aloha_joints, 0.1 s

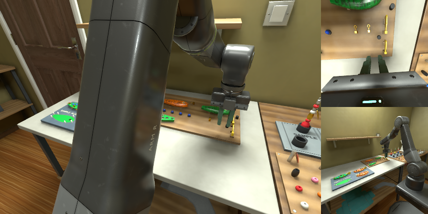R joints 10 36 78 0 65 -11, 563 -153 73, 0 0 -100, 2 -100 0, 20. Torso joints 338. Base. Camera 67 -121 421, 78 34 -53, 38 -93 -3
[0.171, 0.636, 1.368, 0.002, 1.139, -0.191, 0.18, 0.338, 0.000, 0.000, 0.000]

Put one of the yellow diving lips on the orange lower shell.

[0.223, 0.680, 1.320, -0.005, 1.144, -0.217, 0.18, 0.338, 0.000, 0.000, 0.000]
